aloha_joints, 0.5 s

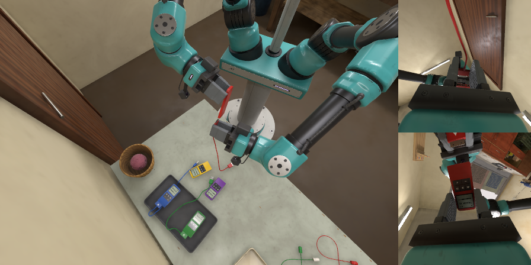R joints -11 26 92 63 56 42, 605 -35 374, 17 94 -30, -87 0 -50, 39. L joints -7 46 81 77 73 25, 660 -20 271, 0 -100 -1, 86 -1 51, 25. Camera 913 72 805, -37 -23 -90, -48 88 -3
[-0.119, 0.808, 1.417, 1.348, 1.269, 0.441, 0.26, -0.191, 0.452, 1.611, 1.093, 0.974, 0.737, 0.41]

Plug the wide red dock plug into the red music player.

[-0.116, 0.772, 1.454, 1.367, 1.268, 0.434, 0.16, -0.191, 0.452, 1.611, 1.093, 0.974, 0.737, 0.30]
